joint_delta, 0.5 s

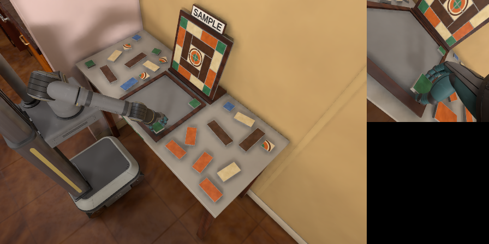R joints 110 43 56 101 -12 39 -58, 311 -369 48, -12 0 -99, 99 0 -12, 43, tips 13 11 104, 18 66 105, 3 67 105. Torso joints 505. Base. Camera 5 -883 960, 38 41 -83, 75 -67 1

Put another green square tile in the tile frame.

R497507493510493480494485t501512498i500493500m500495500 B500500500
